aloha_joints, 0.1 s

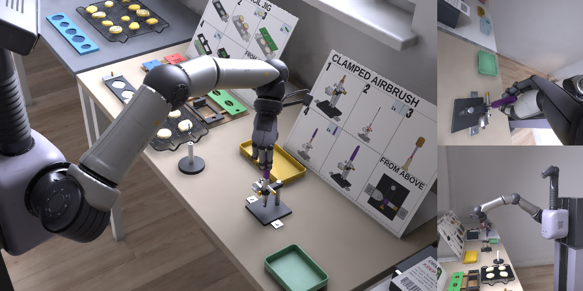R joints 129 -4 -7 60 -13 -100 145, 516 -219 156, 0 0 -100, -84 -55 0, 8, tips 12 28 104, 20 49 105, 6 48 105, -8 34 52. Torso joints 663. Base. Camera -240 -892 972, 53 59 -61, 74 -68 -1
[2.247, -0.077, -0.115, 1.043, -0.227, -1.742, 2.537, 0.10, 0.012, 0.028, 0.104, 0.020, 0.049, 0.105, 0.006, 0.048, 0.105, -0.008, 0.034, 0.052, 0.663, 0.000, 0.000, 0.000]

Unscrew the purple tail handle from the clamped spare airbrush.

[2.375, -0.121, -0.066, 1.270, -0.389, -1.501, 2.272, 0.00, 0.013, 0.037, 0.102, 0.019, 0.045, 0.104, 0.005, 0.044, 0.103, -0.008, 0.034, 0.051, 0.664, 0.000, 0.000, 0.000]
